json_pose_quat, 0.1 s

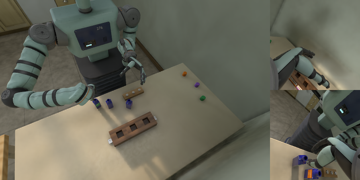R 331 -135 122, 1 0 -100, -90 44 0, 27, tips 13 19 104, 20 58 105, 5 59 105. L 433 54 286, 66 -74 -12, -73 -67 9, 81, tips 13 10 103, 18 -89 104, 3 -89 105. Base. Camera 750 -101 724, -48 26 -83, 46 89 1
{"right": {"position": [0.331, -0.135, 0.122], "rotation": [0.004, -0.531, 0.847, 0.000], "gripper": 0.027, "thumb": [0.013, 0.019, 0.104], "index": [0.020, 0.058, 0.105], "middle": [0.005, 0.059, 0.105]}, "left": {"position": [0.433, 0.054, 0.286], "rotation": [0.297, 0.695, -0.275, 0.594], "gripper": 0.081, "thumb": [0.013, 0.010, 0.103], "index": [0.018, -0.089, 0.104], "middle": [0.003, -0.089, 0.105]}, "base": [0.000, 0.000, 0.000]}

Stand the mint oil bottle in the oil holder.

{"right": {"position": [0.332, -0.137, 0.100], "rotation": [-0.001, -0.531, 0.847, 0.002], "thumb": [0.013, 0.020, 0.105], "index": [0.020, 0.057, 0.106], "middle": [0.005, 0.058, 0.106]}}
